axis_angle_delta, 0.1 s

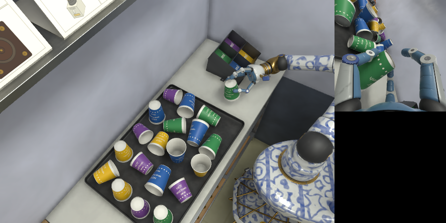R 350 -312 167, 86 51 -8, 48 -73 48, 60, tips 0 -38 147, 32 19 146, -33 20 147. Base. Camera 439 492 1111, 16 -54 -83, -98 -17 -7

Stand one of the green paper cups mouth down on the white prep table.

position: -0.1 -0.1 -1.5; rotation: -0.63 -0.78 0.00 0.7; gripper: 5.8; thumb: 0.0 0.2 -0.1; index: -0.1 0.0 0.0; middle: 0.2 -0.2 -0.1
